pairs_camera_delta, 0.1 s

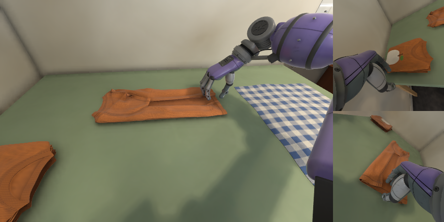R 175 -56 537, 0 77 64, -99 6 -8, 34, tips 15 22 124, 21 71 126, 4 71 125, -13 72 122. L -366 167 132, 0 76 65, 58 53 -62, 35, tips 15 -22 124, 21 -72 125, 4 -72 125, -12 -73 121. Base. Head -43 40. Camera 1130, 0 -76 -64

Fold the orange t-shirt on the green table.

R: position x=+0 y=+2 z=+2 thumb thumb_x=+0 thumb_y=+0 thumb_z=+0 index index_x=+0 index_y=+0 index_z=-1 middle middle_x=+0 middle_y=+0 middle_z=+0 ring ring_x=+0 ring_y=+0 ring_z=+0 | L: position x=+0 y=+0 z=+0 grip=-1 thumb thumb_x=+0 thumb_y=-1 thumb_z=+0 index index_x=+0 index_y=+0 index_z=+0 middle middle_x=+0 middle_y=+1 middle_z=+0 ring ring_x=+0 ring_y=+1 ring_z=+0 | base forward=+0 left=+0 turn_left=+0.0
